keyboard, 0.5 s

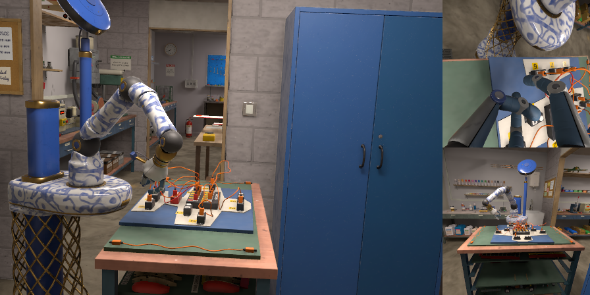R -259 398 1522, -42 76 49, 60 -18 78, 33, tips 0 28 103, 20 11 147, -20 11 147. Base. Camera 555, 1 15 99, 100 -4 0

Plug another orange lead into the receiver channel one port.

> a3 f27 s89 k25 e15 j20 x1
